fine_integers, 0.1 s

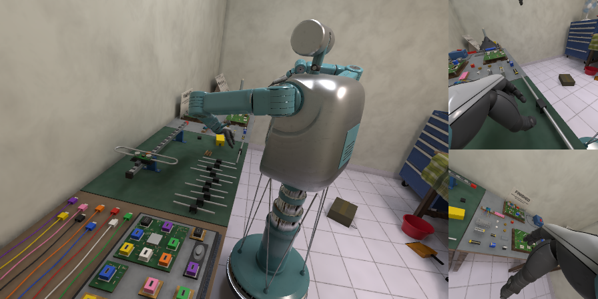R 414 -401 1085, 0 0 -100, 100 0 0, 96, tips 15 -12 123, 21 106 124, 4 106 125. L 416 -29 837, -49 -28 -83, -49 87 0, 22, tips 15 -21 124, 16 -73 125, 6 -44 74. Base. Camera -285 946 1376, 55 -71 -44, -74 -66 14
41358,-40123,108543,-22213,-22200,34,9600,1504,-1202,12308,2120,10564,12425,406,10633,12533,41577,-2887,83679,6428,-24711,1989,2209,1526,-2140,12421,1557,-7296,12542,625,-4402,7406,0,0,0

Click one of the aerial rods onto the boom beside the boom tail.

41359,-40108,108502,-22216,-22209,-4,9600,1500,-1198,12309,2123,10560,12426,403,10630,12534,40640,-5246,81932,6617,-24425,2132,2248,1537,-2105,12426,1552,-7317,12544,623,-4402,7417,-6,-2,1
